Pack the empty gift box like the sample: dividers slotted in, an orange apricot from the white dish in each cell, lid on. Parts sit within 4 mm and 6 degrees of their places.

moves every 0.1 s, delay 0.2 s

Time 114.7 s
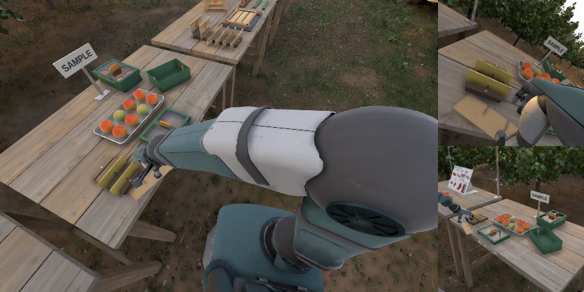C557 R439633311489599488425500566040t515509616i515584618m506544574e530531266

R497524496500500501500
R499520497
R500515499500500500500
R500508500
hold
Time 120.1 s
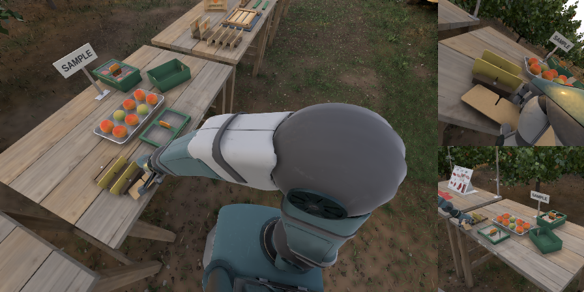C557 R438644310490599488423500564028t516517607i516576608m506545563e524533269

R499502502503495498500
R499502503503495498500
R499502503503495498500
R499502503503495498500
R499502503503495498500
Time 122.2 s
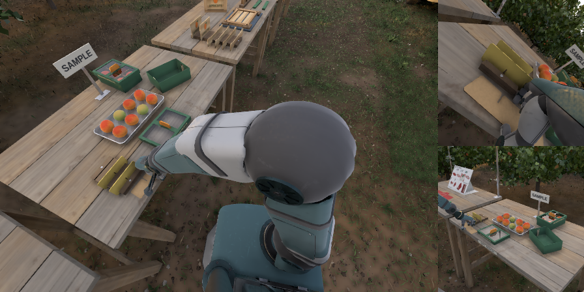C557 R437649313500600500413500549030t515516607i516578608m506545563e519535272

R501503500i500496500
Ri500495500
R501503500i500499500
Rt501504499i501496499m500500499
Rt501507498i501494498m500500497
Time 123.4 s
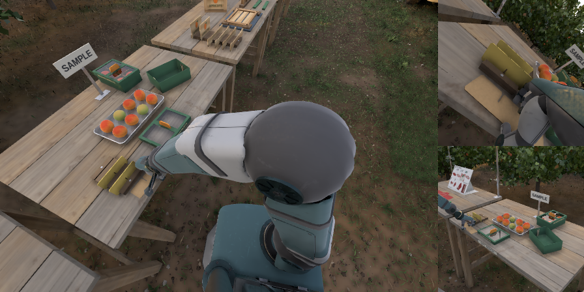C557 R437649313500600500413500549028t516518607i516577607m506544568e519535272

R500496500
R500494500m500500497
R500494500
R500493500
R500491500m500501499
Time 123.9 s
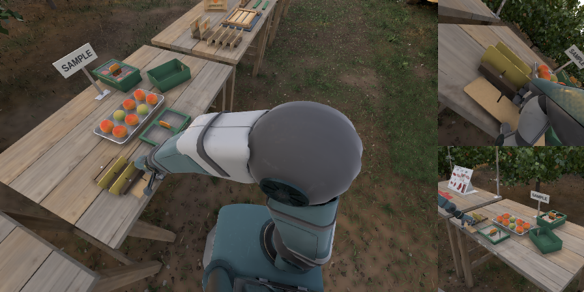C557 R437647313500600500413500549028t516518607i517577608m506544564e521534271

R501490500
R501493500
hold
hold
hold
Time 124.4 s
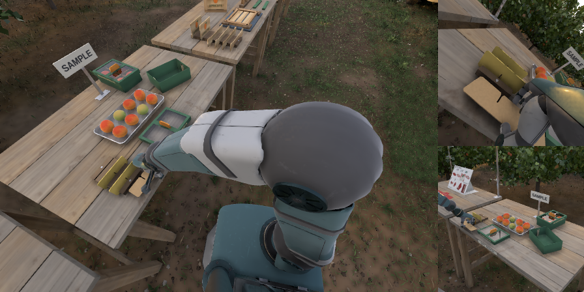C557 R437643313500600500413500549028t516518607i517577608m506545563e523533270

R500491500
R500481500
R500473500
R499470499
R492471497500499500500
R484474494499499500500
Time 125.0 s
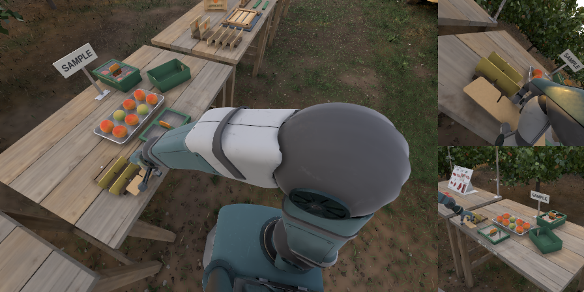C557 R437635313500600500413500549028t516518607i517577608m506545563e528531267

R474481492498498501500
R468486489498498501500
R466490488498498501500
R468491488498498501500
R474493490498499501500
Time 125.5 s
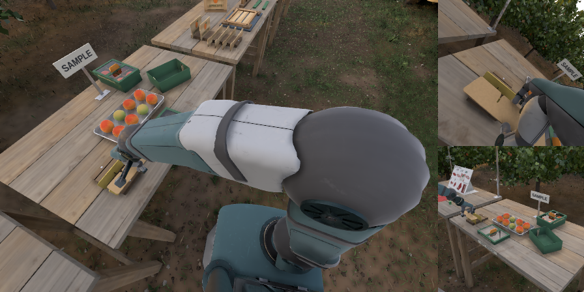C557 R425624309499600497411500546028t516518607i517577608m506545563e524533267

R482495493
R490497496
R497499497500500501500
R500499499
hold
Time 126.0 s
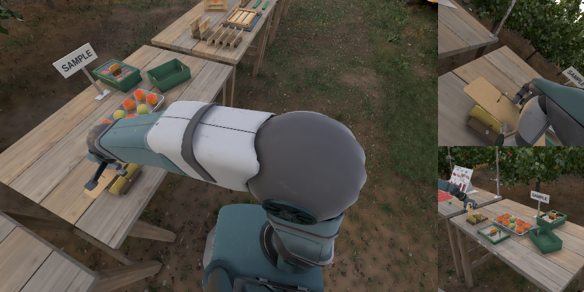C557 R415622306498600495410501545028t516518607i517577608m506545563e519534268

Rt499506498i501493498 B501500500
B507500500
B518500500
B532500500
B545500500
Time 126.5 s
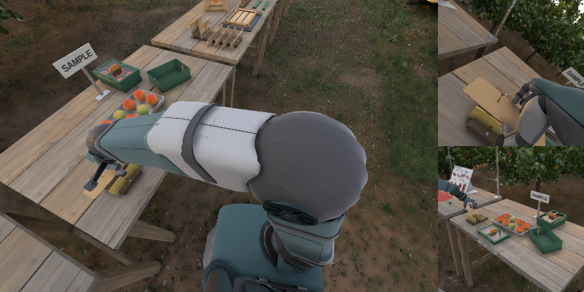C557 R415621306498600495411500545028t516518607i517577608m506545563e520534270

B555500501
B561500501
B565500501
B565500500
R500500500 B562500500
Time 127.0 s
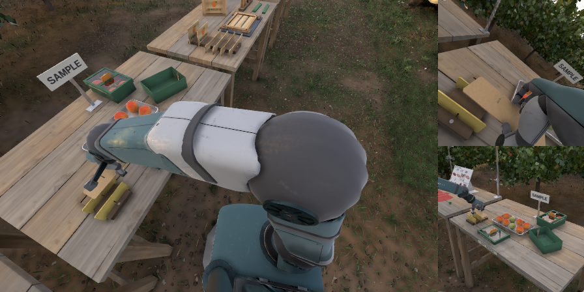C557 R415622306498600495411500545028t516518607i517577608m506545563e520534271

B556500500
B548500500
B536500500
B523500500
B510500500
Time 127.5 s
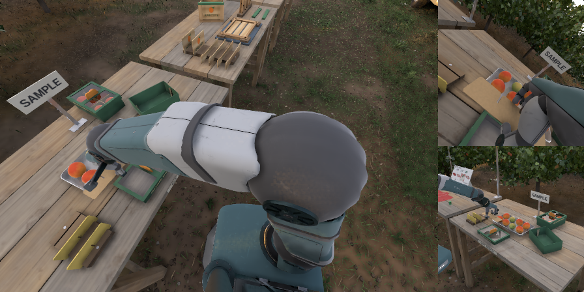C557 R415622305498600495411500545028t516518607i517577608m506545563e519534269

hold
hold
hold
hold
hold
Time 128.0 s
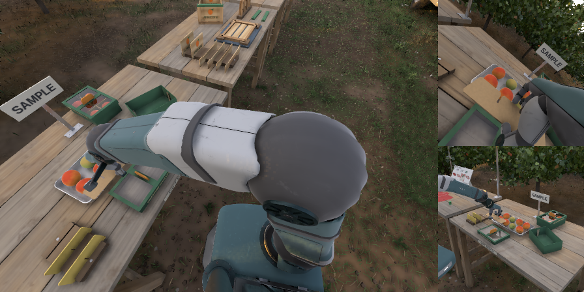C557 R415622306498600495411500545028t516518607i517577608m506545563e519534268

hold
R501500499501497498500
R502500498503494496500
R502500498504491494500
R502500498504490493500
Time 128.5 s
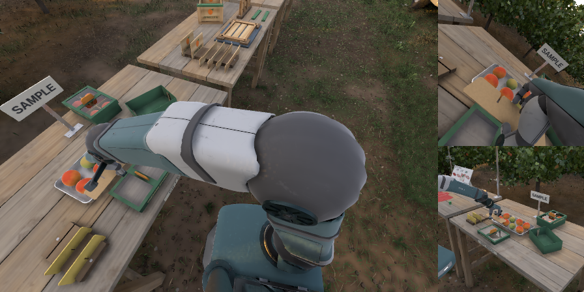C557 R416622305500600497409502541028t516518607i517577608m506545563e519534268

R502500497504489492500
R502499497504489493500
R503500497504489493500
R503500497504488493500
R502501497504488493500
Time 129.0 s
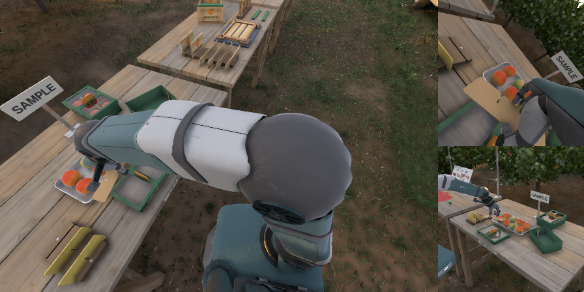C557 R417622305513599506403511523028t516518607i517577608m506545563e517535268

R502500497503489493500
R503500497503489493500
R503500497503488493500
R503500497503488493500
R503501498503488494500
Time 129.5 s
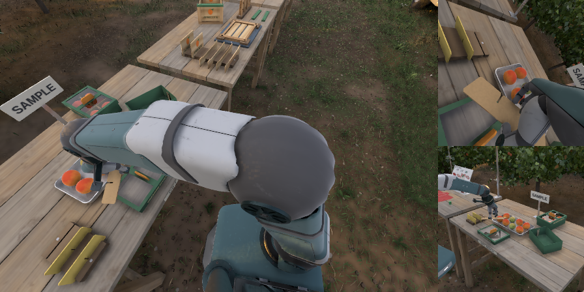C557 R419622303523596516403523503028t516518607i517577608m506545563e514537269

R503500498503488494500
R503500497502488493500
R503500497502488493500
R503501497502488494500
R503501497502488494500
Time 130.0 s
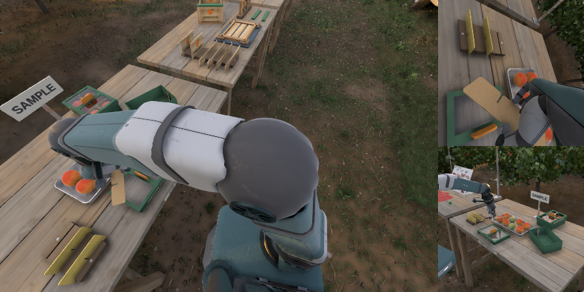C557 R421622303530592526408535483028t516518607i517577608m506545563e511538269

R503500497502488494500
R503500497501488494500
R504500497501488494500
R503501498501488494500
R503501498501488494500
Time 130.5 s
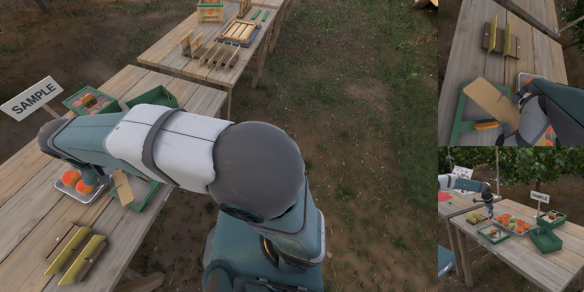C557 R423622301533587536418545465028t516518607i517577608m506545563e509539269

R504500498501488495500
R504500497501487495500
R504500497500487494500
R503501497500488494500
R504501498500488494500
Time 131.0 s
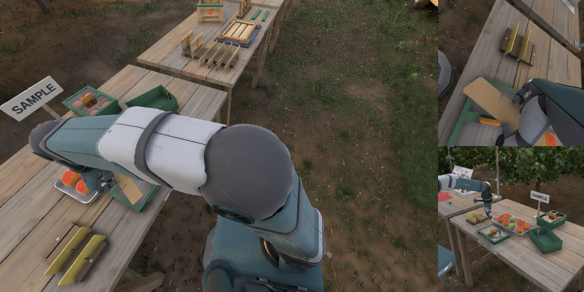C557 R425622300532584545433553448028t516518607i517577608m506545563e507540269

R504500498500487495500
R504499498500487495500
R504500498499488495500
R504500498499488494500
R504501498499487495500
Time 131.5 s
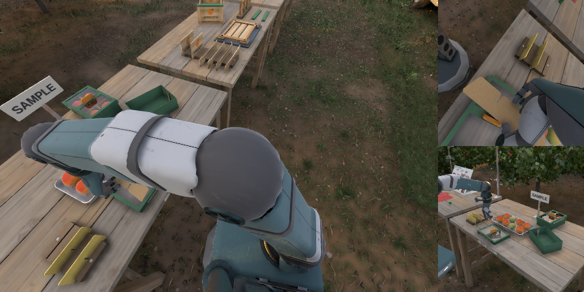C557 R426622300529581551452559435028t516518607i517577608m506545563e505541269

R504500498499487495500
R505500497499488495500
R504500498498488495500
R504500498498487495500
R504500498498487495500
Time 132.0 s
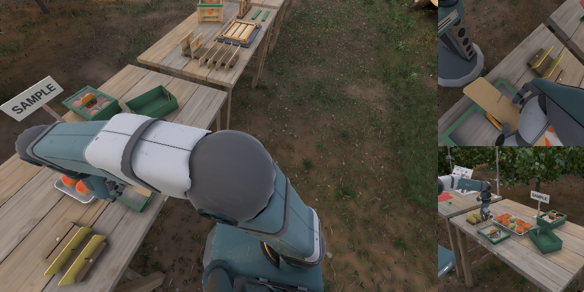C557 R428622299524580556473560425028t516518607i517577608m506545563e503542269

R504500498498487495500
R504500498497488495500
R504500498497488495500
R504500498497487495500
R505500498497487495500
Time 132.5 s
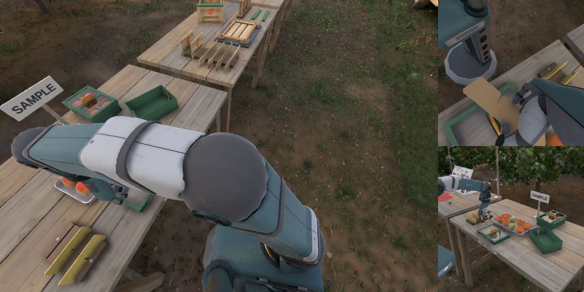C557 R430622298517580557497558419028t516518607i517577608m506545563e502543269

R505500498497488495500
R504500498497488496500
R504500498496488496500
R504499499496488495500
R504499499496488495500
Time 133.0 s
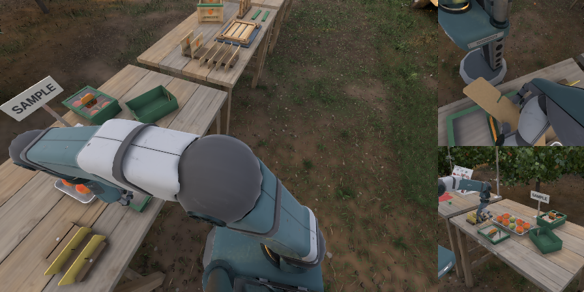C557 R432623297511583555521552417028t516518607i517577608m506545563e500544269

R504500499495488495500
R505500498495488496500
R505500498495488496500
R504499498495488496500
R504500499494488495500
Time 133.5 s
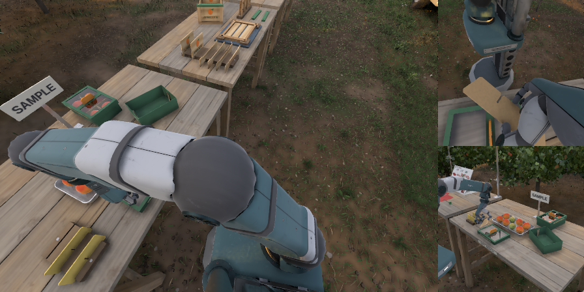C557 R434623296506587550543543420028t516518607i517577608m506545563e499545269

R504500499494488495500
R504500499494488496500
R504499499494489496500
R504499499494489496500
R504500499493489496500
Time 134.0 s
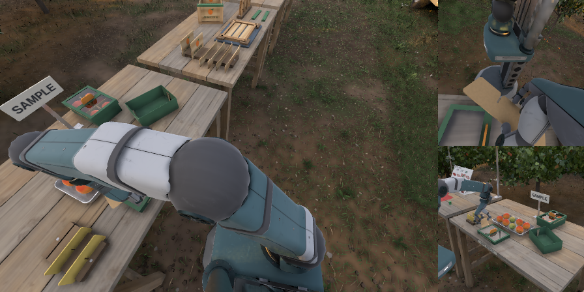C557 R436623295503591541562530428028t516518607i517577608m506545563e497547270

R504500498494490496500
R502500499496494498500
hold
hold
R502500499497495498500
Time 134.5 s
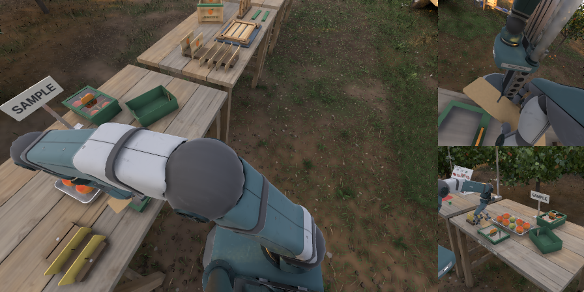C557 R437623294502594533573521435028t516518607i517577608m506545563e496548270

R504499499494491497500
R504499499492489496500
R504500499492489496500
R503502499492490496500
R504503499492490497500
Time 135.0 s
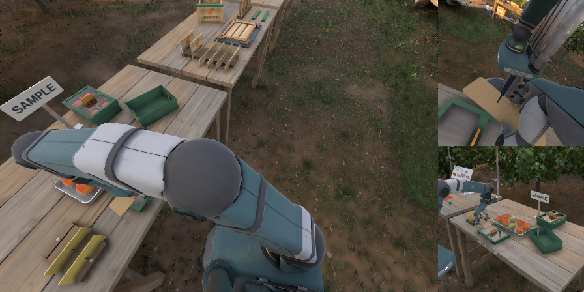C557 R439623293503597524582511444028t516518607i517577608m506545563e495549271

R504508500492491497500
R503514499493492497500t501506499
R501521499495495498500
R501525499
R501524500499499500500
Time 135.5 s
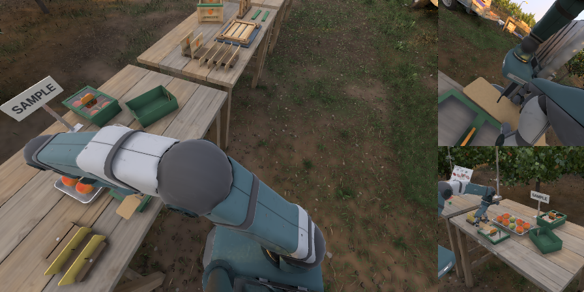C557 R440629293505599512590500457028t516518607i517577608m506545563e492551272

R500519500
R500511500
hold
hold
hold
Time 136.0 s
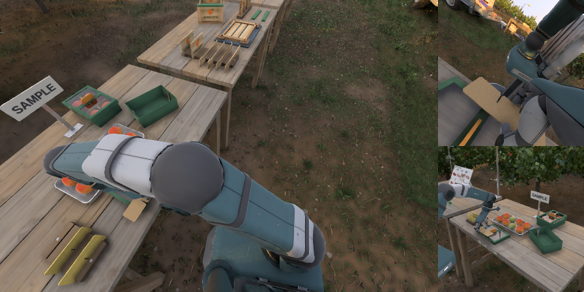C557 R440637293505599511590500457028t516517607i517576608m506545563e490554273

hold
R499507500
R498514501
R499515501
R500512500
hold
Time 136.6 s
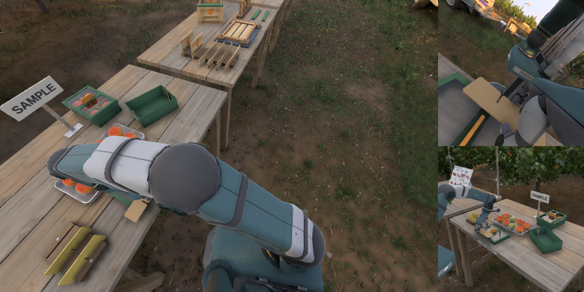C557 R440641293505599511590500457028t516517607i517576608m506545563e489555273

R500502500
hold
hold
R500499500t500503499i500496499
Rt499500500i500499500
R500498500t500498500i500502500
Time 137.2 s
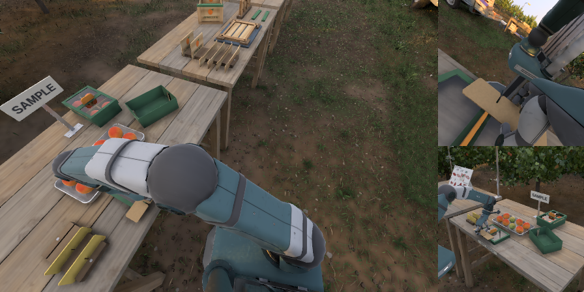C557 R440643293505599511590500457028t516517607i517576608m506545563e488556273

R500498500t499495503i499505504
R500497500t499493506i499507507m500499503
R500496500m500500506
R500496500t500498503m500500506
R500495500t500499502m500500506
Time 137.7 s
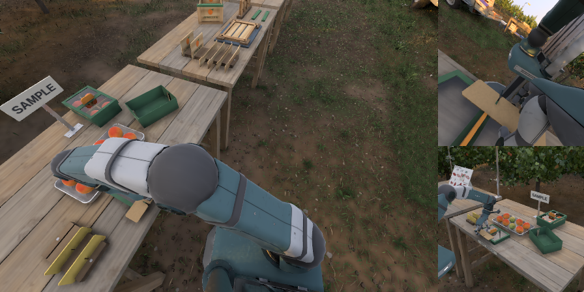C557 R440641293505599511590500457038t515511612i515583614m506544566e489555273

R501487500m500499505
R501477500m500499504
R500466500
R500461500
R500473499
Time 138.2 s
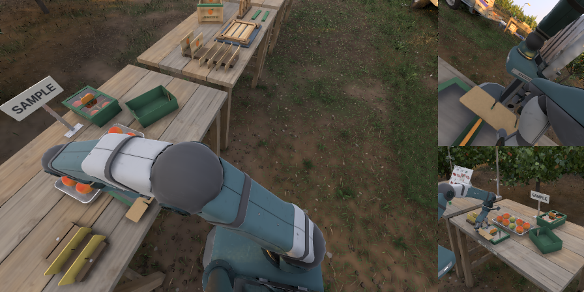C557 R440632293505599511590500457038t515510614i516584615m506543573e491553272

hold
R500500500m500500501
hold
hold
hold
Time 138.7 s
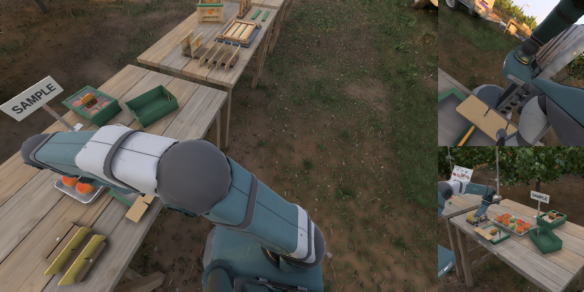C557 R440625293505599511590500457038t515510614i516584615m506543574e493551272

B502500500
B507500499
B516500498
B525500497
B534500497
B541500496
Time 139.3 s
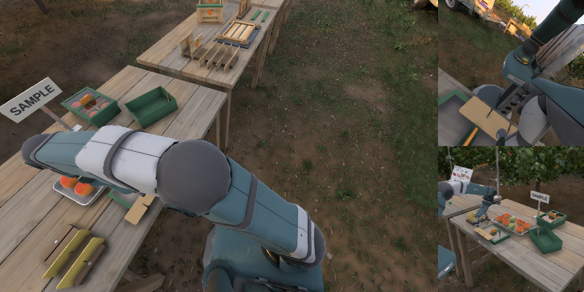C557 R440625293505599511590500457038t515510614i516584615m506543574e493551274

B549500495
B555500494
B561500494
B565500494
B568499493
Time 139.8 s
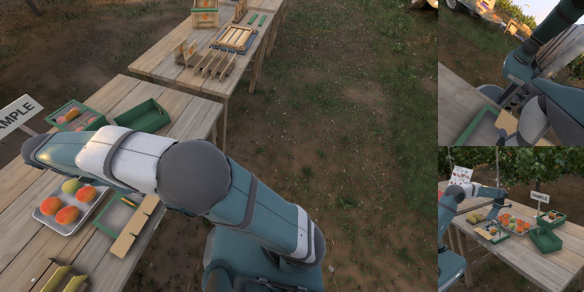C557 R440625293505599511590500457038t515510614i516584615m506543574e493551275

B571499493
B573499494
B573500495
B573500494
B571500493
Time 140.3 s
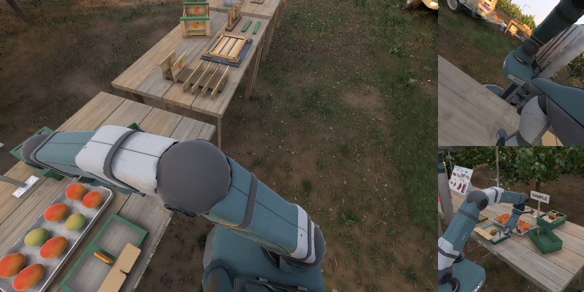C557 R440625293505599511590500457038t515510614i516584615m506543574e493551276

B568499492
B564499493
B560500495
B554500497
B548500496
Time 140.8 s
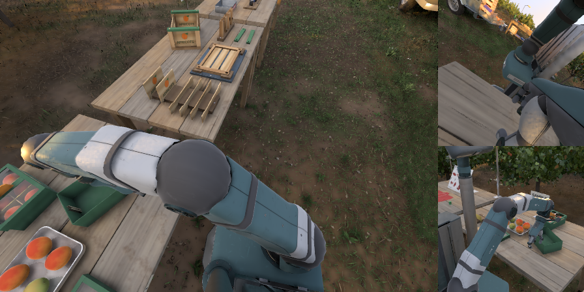C557 R440625293505599511590500457038t515510614i516584615m506543574e493551275

B540500496
B533500497
B524500497
B515500498
hold
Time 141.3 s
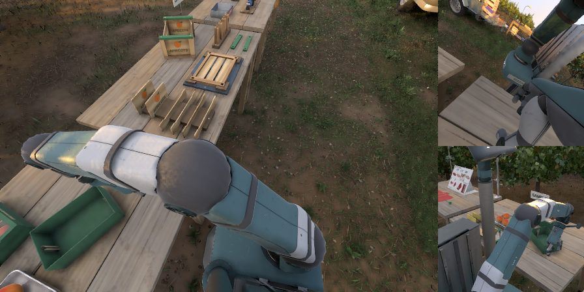C557 R440625293505599511590500457038t515510614i516584615m506543574e493551273

B497500505
B487500515
B476499528
R500499497 B465499540
B456498550
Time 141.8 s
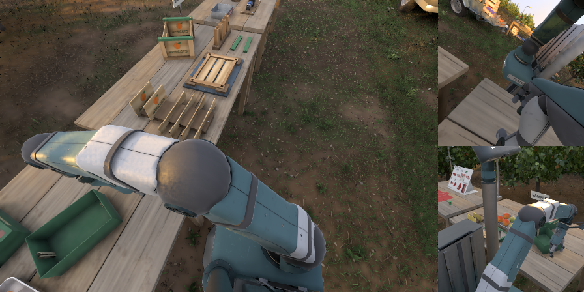C557 R440625293505599511590500457038t515510614i516584615m506543574e492551269

B448497559
R499500498 B442496568
B436496572
B432495576
B430495579
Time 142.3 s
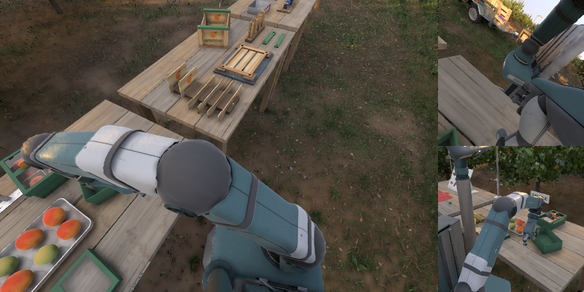C557 R440625293505599511591500457038t515510614i516584615m506543574e491551267

B430494580
B431495577
B433495574
B437496569
B443496564
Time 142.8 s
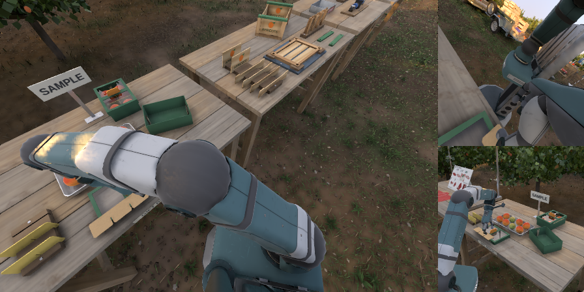C557 R440625292505599511591500457038t515510614i516584615m506543574e491551267

B451497555
B460497545
B469498534
B479499522
R501500502 B490499509
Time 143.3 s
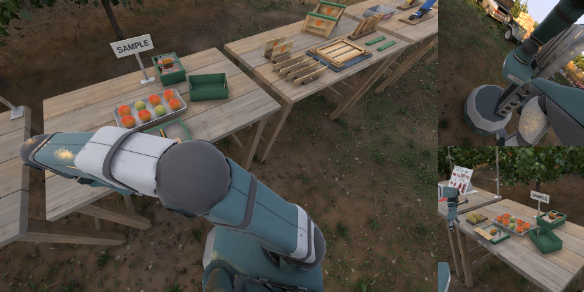C557 R440625292505599511591500458038t515510614i516584615m506543574e492551270

R502500504
hold
hold
hold
hold
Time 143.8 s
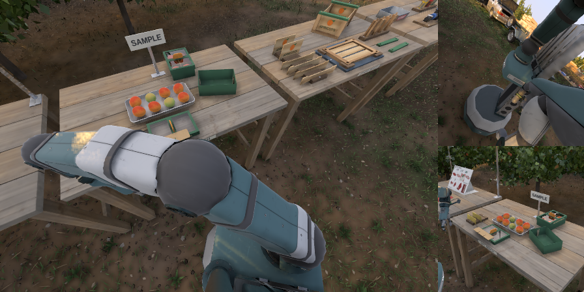C557 R440625293505599511590500457038t515510614i516584615m506543574e493551272

hold
hold
hold
Ri500500501
Rt501497503i500504505m500501506
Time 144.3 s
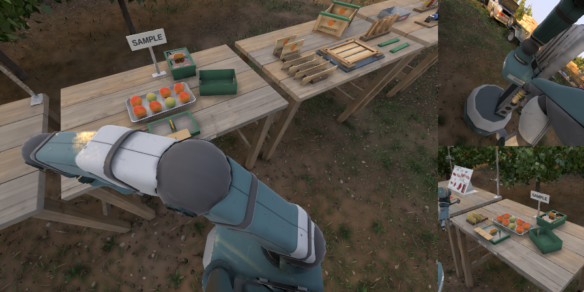C557 R440625293505599511590500457038t515510614i516584615m506543574e493551272

Rt503490508i502512509m499508527
Rt500483509i504516508m498533545
Rt498483505i505516504m499555542
Rt499490501i502509500m499549522
Rt500495499i502504500m499527505
Rt500497499m500515499
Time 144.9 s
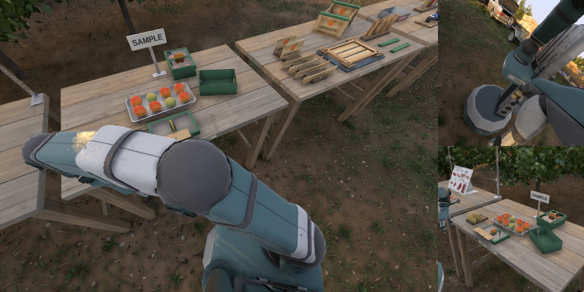C557 R440625293505599511590500457087t515491624i520604624m505584625e493551272

hold
Rt500499500
hold
R500500500501501501500t500511501i500492501m500493500
R501500503505505503500t500517501i500484501m500487500
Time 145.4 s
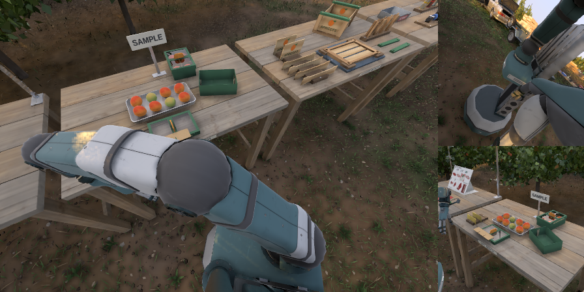C557 R440625293505599511590500457096t515488623i521606624m504606625e493551272

R503499505509511506500t500515501i500486501m500487500
R504499509514518510500t500513500i500488500m500488500
R505500512518525514500t500513500i500488500m500488500
R505500514519529516500t500512500i500489500m500488500
R505499514517531517500t500511500i500488500m500488500
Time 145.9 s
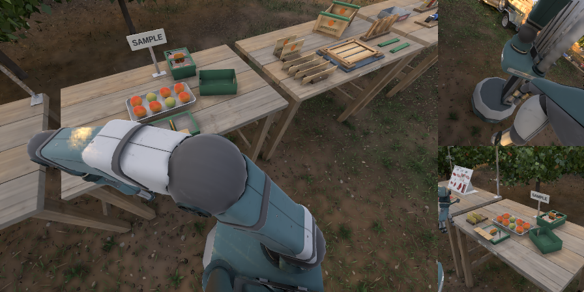C557 R441625297497595530576522438062t515510624i521585625m505588625e500545271

R504499514515532518500t500510500i500488500m500488500
R504500514513533518500t500509500i500488500m500488500
R504500514511534518500t500509500i500488500m500488500
R503500514509534519500t500509500i500494500m500490500
R503499515507534520500t500503500i500495500m500495500
